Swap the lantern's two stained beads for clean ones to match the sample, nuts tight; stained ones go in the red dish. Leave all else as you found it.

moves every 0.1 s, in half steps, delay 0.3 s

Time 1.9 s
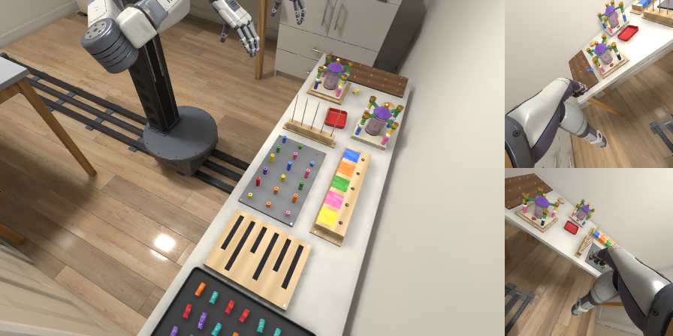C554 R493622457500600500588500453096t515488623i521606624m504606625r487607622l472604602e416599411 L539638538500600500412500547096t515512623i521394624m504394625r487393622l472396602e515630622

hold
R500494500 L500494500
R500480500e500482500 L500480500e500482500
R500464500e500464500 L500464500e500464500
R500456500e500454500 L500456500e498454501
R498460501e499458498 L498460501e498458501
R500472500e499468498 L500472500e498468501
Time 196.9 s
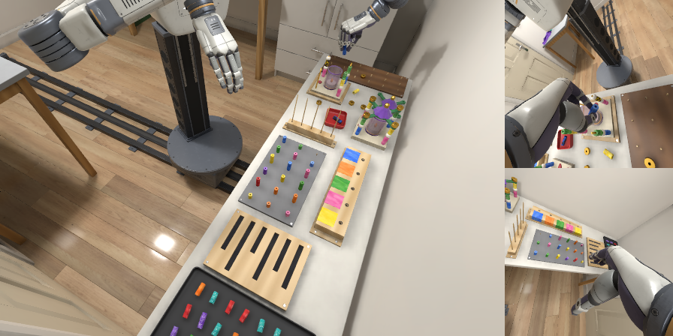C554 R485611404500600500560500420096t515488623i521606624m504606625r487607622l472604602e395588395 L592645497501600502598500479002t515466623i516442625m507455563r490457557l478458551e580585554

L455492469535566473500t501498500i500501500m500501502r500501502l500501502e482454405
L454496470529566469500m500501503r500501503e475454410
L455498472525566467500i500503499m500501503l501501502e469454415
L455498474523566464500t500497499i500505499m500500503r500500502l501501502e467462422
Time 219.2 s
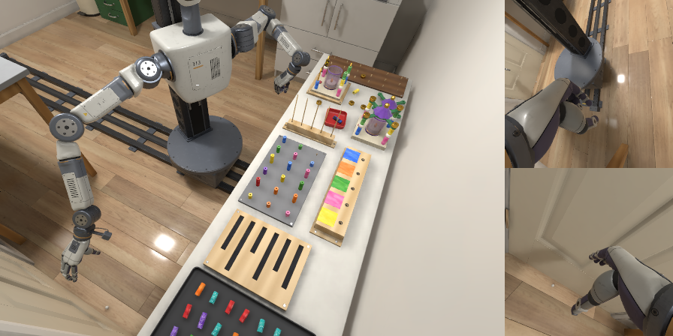C554 R345783332494599487457486411096t515488623i521606624m504606625r487607622l472604602e347682419 L551753564517599502598483511012t515473624i515434625m506457574r490460566l479461559e524684626

R500536500e500536500 L500536500e500536500
R500534500e500536500 L500534500e498536501
R500534500e500534500 L500532500e498534501
R500536500e500536500 L500536500e500534500
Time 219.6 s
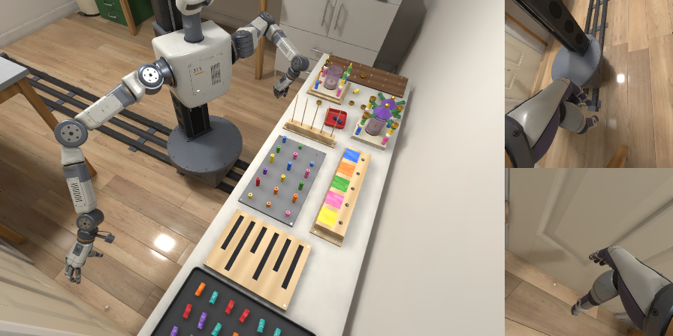C554 R345790332494599487457486411096t515488623i521606624m504606625r487607622l472604602e347689419 L551761564517599502598483511012t515473624i515434625m506457574r490460566l479461559e524692626

R500534500e500534500 L500536500e500534500
R498532501e498532501 L502532499e501532502
R500524500e494528502 L500524500e497536502
R500516500e495522504 L499516498e495532504
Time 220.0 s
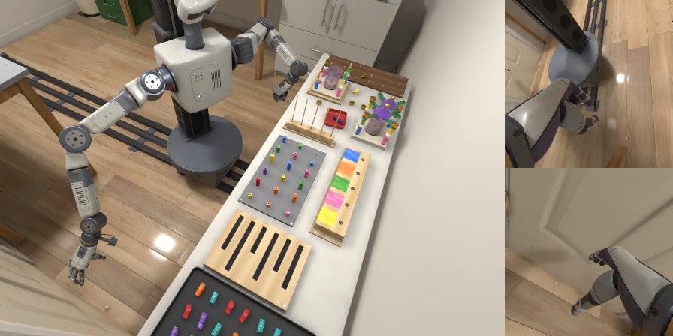C554 R345797332494599488457486411096t515488623i521606624m504606625r487607622l472604602e347697419 L550768564517599502598483511012t515473624i515434625m506457574r490460566l479461559e524699626

R500508500e497512502 L500508500e495516504
hold
hold
hold
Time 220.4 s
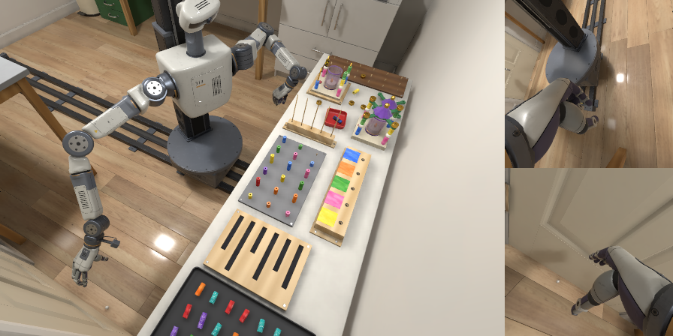C554 R345802332494599487457486411096t515488623i521606624m504606625r487607622l472604602e346701420 L550772563517599502598483511012t515473624i515434625m506457574r490460566l479461559e523705626

R500502500 L500504500
R500508500e502508499 L500508500e500506500
R500518500e502518499 L500518500e498516501
R500528500e500528500 L500528500e498526501
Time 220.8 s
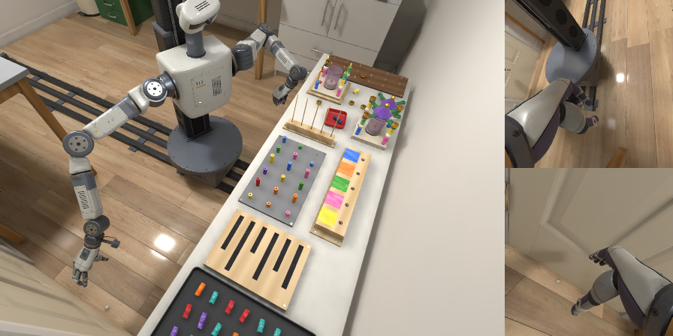C554 R345802332494599487457486411096t515488623i521606624m504606625r487607622l472604602e346701420 L551773563517599502598483511012t515473624i515434625m506457574r490460566l479461559e523705626

R500536500e502534499 L499536498e500534503
R500544500e502542499 L499542498e500538500
R502546499e505542496 L500546500e500536500
R498540501e503538498 L500540500e503532500
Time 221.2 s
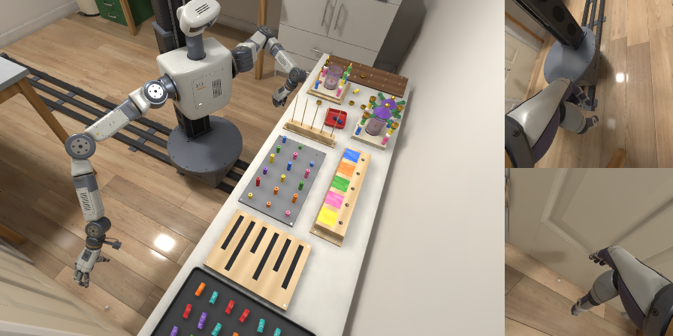C554 R345807332494599488457486411096t515488623i521606624m504606625r487607622l472604602e346706419 L551778563517599502598483511012t515473624i515434625m506457574r490460566l479461559e523710626

R502538499e502538499 L500540500e501534502
R500538500e500538500 L500536500e498536501
R500536500e500536500 L500536500e498536501
R500534500e500534500 L500536500e498536501
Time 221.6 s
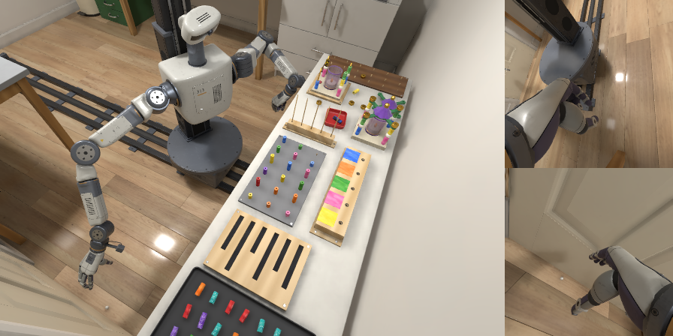C554 R345816332494599487457486411096t515488623i521606624m504606625r487607622l472604602e347715419 L550787563517599502598483511012t515473624i515434625m506457574r490460566l479461559e524717626

R500532500e498534501 L500534500e498534501
R500536500e500534500 L500534500e498532501
R500534500e500532500 L500532500e498532501
R502532499e500532500 L500532500e498532501
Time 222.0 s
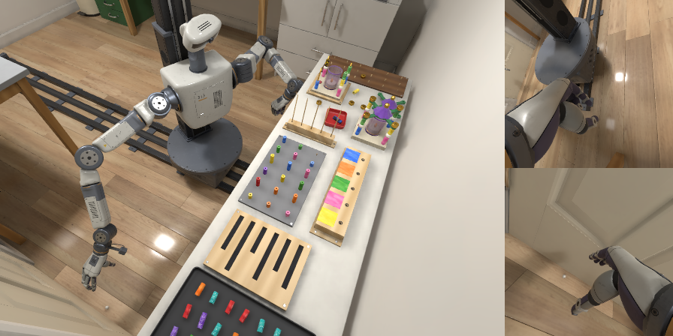C554 R345824332494599487457486411096t515488623i521606624m504606625r487607622l472604602e347722419 L551795563517599502598483511012t515473624i515434625m506457574r490460566l479461559e524725626

R500530500e498530501 L500530500e498532501
R498534501e500534500 L500534500e501534502
R500536500e500536500 L500536500e498538501
R500536500e500536500 L500536500e498536501
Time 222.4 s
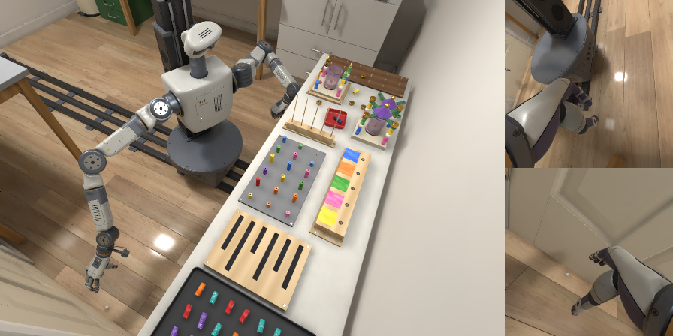C554 R345831332494599488457486411096t515488623i521606624m504606625r487607622l472604602e347729419 L550801563517599502598483511012t515473624i515434625m506457574r490460566l479461559e524731626

R500536500e500536500 L500536500e498534501
R500534500e500534500 L500534500e498534501
R500532500e500532500 L500532500e498532501
R500532500e500532500 L500532500e500530500
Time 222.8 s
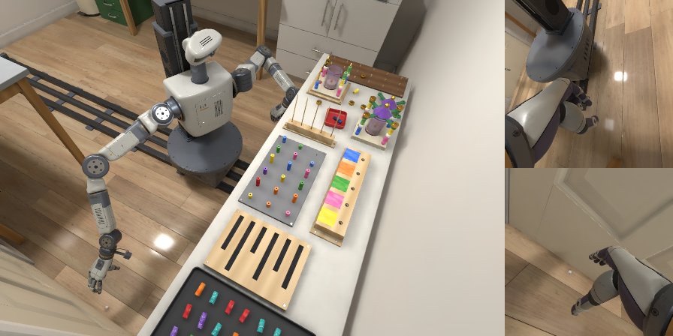C554 R345838332494599487457486411096t515488623i521606624m504606625r487607622l472604602e347737419 L550809563517599502598483511012t515473624i515434625m506457574r490460566l479461559e524739626

R500532500e500532500 L500532500e500530500
R500530500e500530500 L500530500e501530502
R500534500e500534500 L500534500e500536503
R500538500e498538501 L500538500e498540501
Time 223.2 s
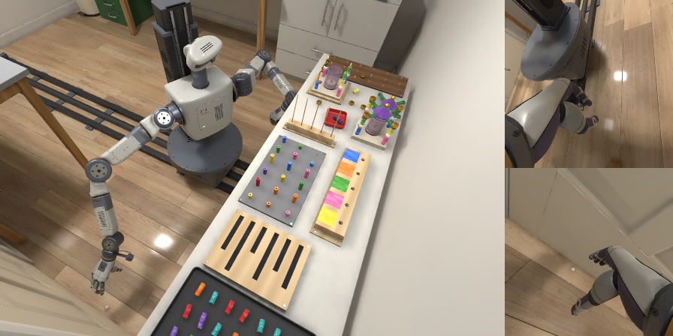C554 R345845332494599488457486411096t515488623i521606624m504606625r487607622l472604602e347744419 L550816563517599502598483511012t515473624i515434625m506457574r490460566l479461559e524746626

R500542500e500542500 L502542499e498540501
R500536500e500536500 L500536500e498536501
R500536500e500536500 L500534500e498536501
R500534500e500536500 L500534500e498536501
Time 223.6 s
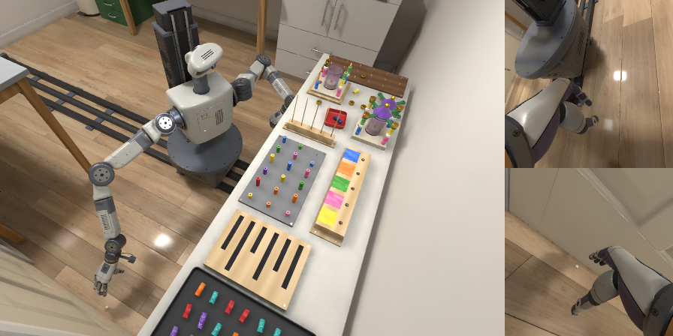C554 R345853332494599487457486411096t515488623i521606624m504606625r487607622l472604602e347751419 L551823563517599502598483511012t515473624i515434625m506457574r490460566l479461559e524753626

R500534500e500534500 L500534500e498532501
R500532500e500532500 L500534500e501532502
R500528500e496530501 L500528500e497536502
R500520500e494526505 L500520500e494534502
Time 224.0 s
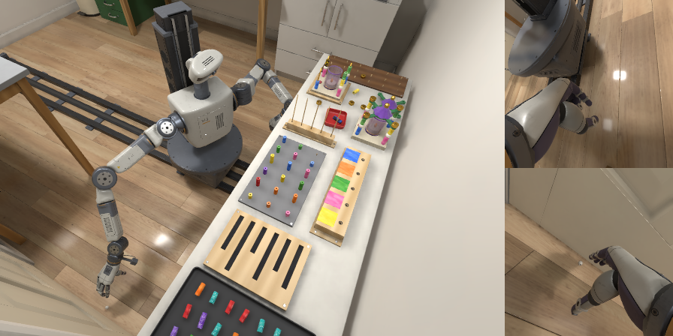C554 R345860332494599488457486411096t515488623i521606624m504606625r487607622l472604602e347759419 L551831563517599502598483511012t515473624i515434625m506457574r490460566l479461559e524761626

R500510500e497514502 L500510500e495520504
Le501502502
hold
hold
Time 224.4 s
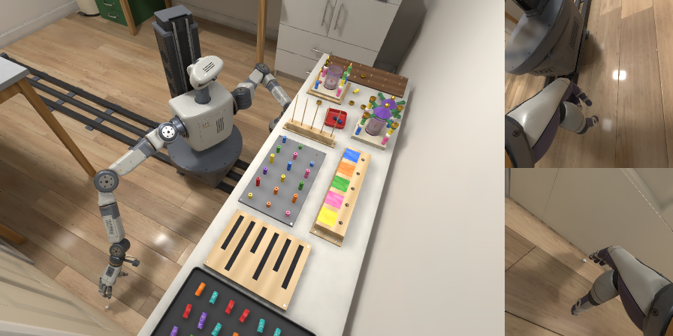C554 R345864332494599488457486411096t515488623i521606624m504606625r487607622l472604602e346764420 L550835563517599502598483511012t515473624i515434625m506457574r490460566l479461559e523767626

hold
hold
Rt518491496
Rt523482491
Rt522484490
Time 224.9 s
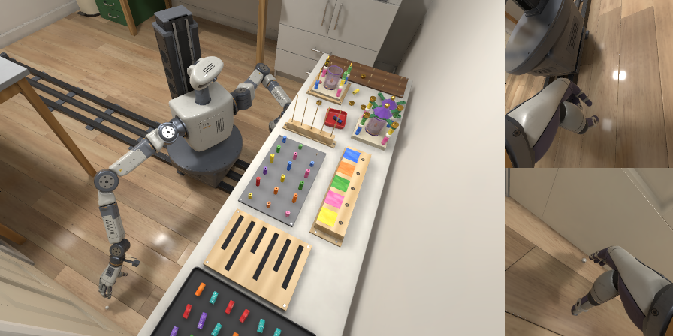C554 R345864332494599487457486411096t515488623i521606624m504606625r487607622l472604602e346764419 L550835563517599502598483511012t515473624i515434625m506457574r490460566l479461559e523767626

Rt521490491
Rt521496491
Rt520499493
Rt520500490
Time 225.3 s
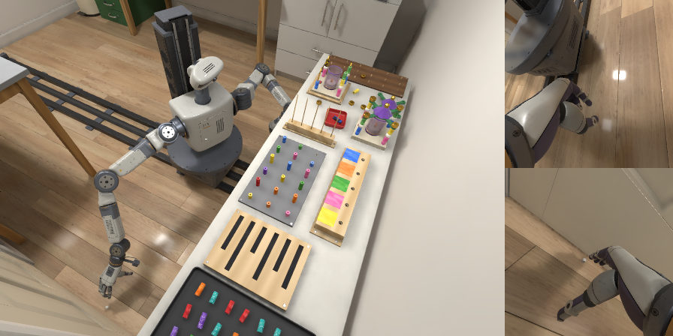C554 R345864332494599487457486411096t542472614i521606624m504606625r487607622l472604602e346764419 L551835563517599502598483511012t515473624i515434625m506457574r490460566l479461559e523767626

Rt518501490
Rt522502486
Rt521505486
Rt517504488
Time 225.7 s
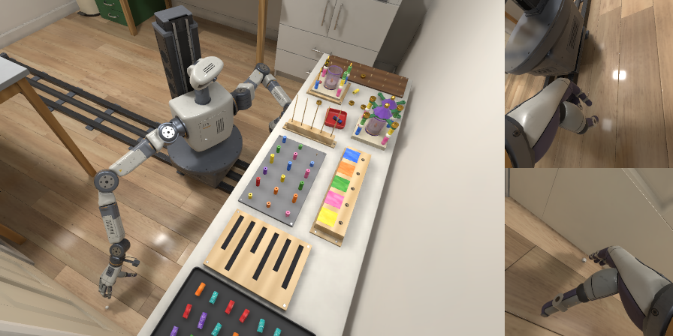C554 R345864332494599487457486411096t569473603i521606624m504606625r487607622l472604602e346764419 L551835563517599502598483511012t515473624i515434625m506457574r490460566l479461559e523767626

hold
hold
R497506492
R492514486498502501500
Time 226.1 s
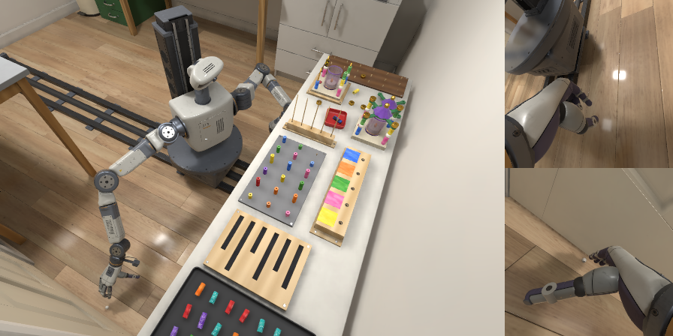C554 R345864332494599487457486411096t592482591i521606624m504606625r487607622l472604602e346764419 L551835563517599502598483511012t515473624i515434625m506457574r490460566l479461559e523767626

R488524479497502502500
R487528474495500504500
R484532470494500502500
R483532468
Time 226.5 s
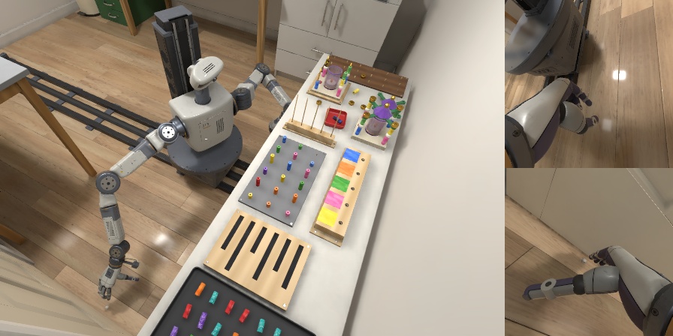C554 R343867330493599487456485411096t592481590i521606624m504606625r487607622l472604602e348766418 L551835563517599502598483511012t515473624i515434625m506457574r490460566l479461559e524767626

R484532470496500501500
R485530474495500504500
R487528480
R490524485497500502500
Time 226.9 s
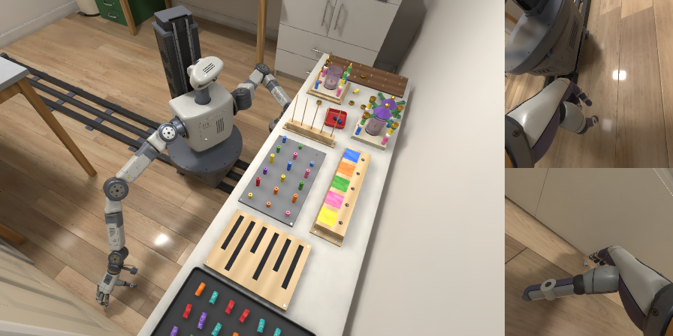C554 R340873323492598484456482412096t592481589i521606624m504606625r487607622l472604602e356775414 L551835563517599502598483511012t515473624i515434625m506457574r490460566l479461559e524767626

R495520491
R499518496497500502500
R499518496
R498518497
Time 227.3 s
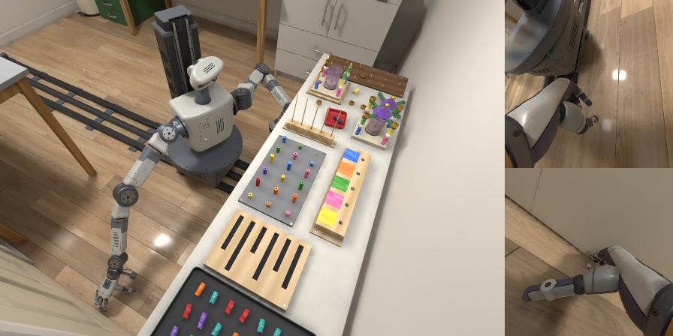C554 R338879320491598481457479412096t592480589i521606624m504606625r487607622l472604602e363784412 L551835563517599502598483511012t515473624i515434625m506457574r490460566l479461559e524767626

R499514498
R499510498
R499506498
R502504499
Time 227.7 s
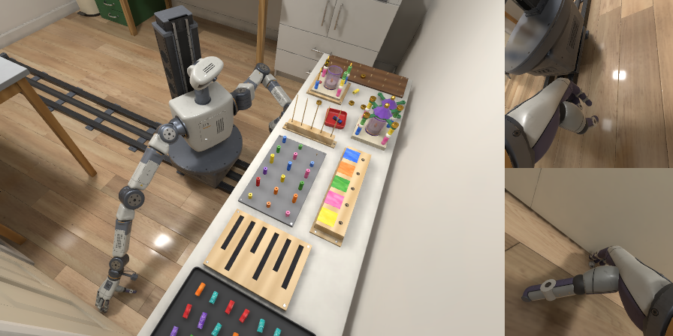C554 R338882319490598481457478412096t592480589i521606624m504606625r487607622l472604602e368789412 L551835563517599502598483511012t515473624i515434625m506457574r490460566l479461559e524767626

hold
hold
hold
R500498500502502499500
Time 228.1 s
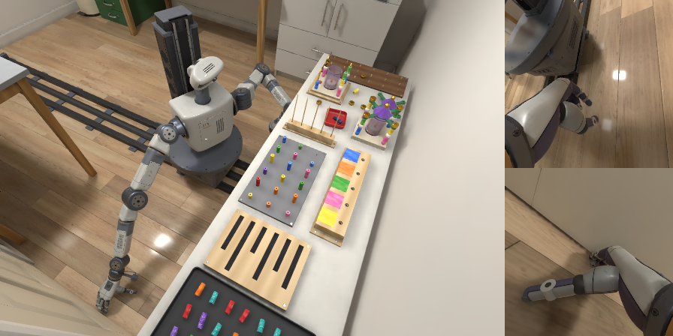C554 R338883319490598480457478412096t592480589i521606624m504606625r487607622l472604602e370791412 L551835563517599502598483511012t515473624i515434625m506457574r490460566l479461559e524767626

R500496503503502498500
R501494504508500497500
R502494506509500495500
R504494505511500494500
R502494506511500494500
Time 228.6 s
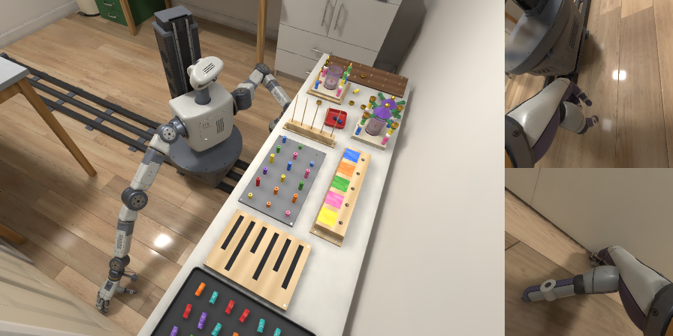C554 R338883319491598482456480413096t592480588i521606624m504606625r487607622l472604602e369789412 L551835563517599502598483511012t515473624i515434625m506457574r490460566l479461559e524767626

R503494508511500494500
R505494509511500494500
R506494508512500493500
R505494509513498495500
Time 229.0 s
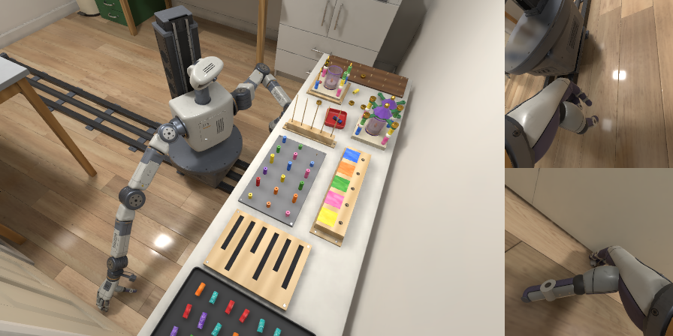C554 R338881321495599489455488411096t592480588i521606624m504606625r487607622l472604602e367786411 L551835563517599502598483511012t515473624i515434625m506457574r490460566l479461559e524767626

R505494509512498496500
R506494511511500494500
R507494509511500494500
R505494509509500495500
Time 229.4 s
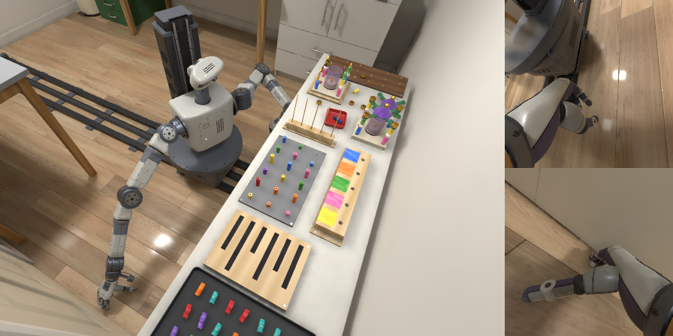C554 R340880323499600498455498411096t592480588i521606624m504606625r487607622l472604602e365785412 L551835563517599502598483511012t515473624i515434625m506457574r490460566l479461559e524767626

R505494509508500497500
R505496506508500497500
R504498505
hold
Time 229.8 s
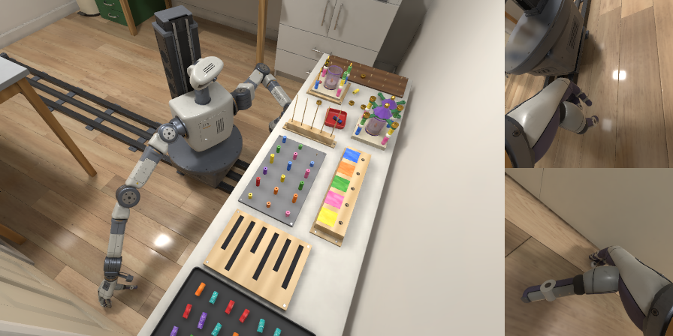C554 R341879325502600505455505411096t592479588i521606624m504606625r487607622l472604602e364783412 L551835563517599502598483511012t515473624i515434625m506457574r490460566l479461559e524767626

hold
hold
R501500502
R504500505
